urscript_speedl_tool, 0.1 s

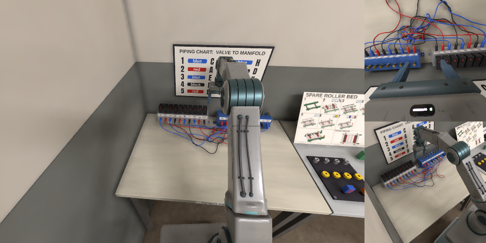R 198 491 719, 1 99 10, -100 1 8, 80. Base. Camera 707, 0 66 75, 100 0 0

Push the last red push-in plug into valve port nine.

halt
